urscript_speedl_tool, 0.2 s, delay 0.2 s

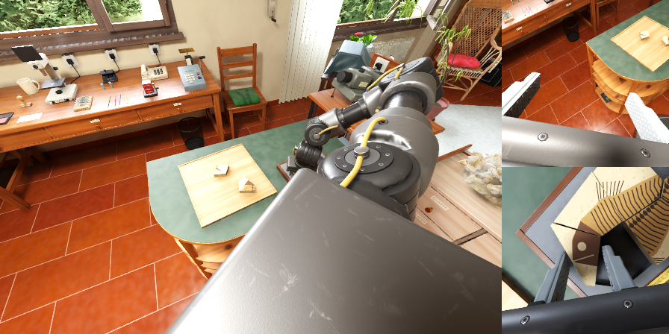R 199 652 532, 3 94 34, 99 0 -11, 44. L -544 210 46, 6 60 80, 91 30 -29, 110. Base. Head -52 49. Camera 693, 0 75 66, 100 0 0

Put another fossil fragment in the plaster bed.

speedl(in_tool([0.023, -0.005, -0.065, 0.01, 0.00, 0.03]), a=5) # right
rq_move(154) # right
speedl(in_tool([0.000, 0.000, 0.000, 0.00, 0.00, 0.00]), a=5) # left
rq_move(0) # left
set_base([0.000, 0.000, 0.00])
set_head([0.00, 0.00])
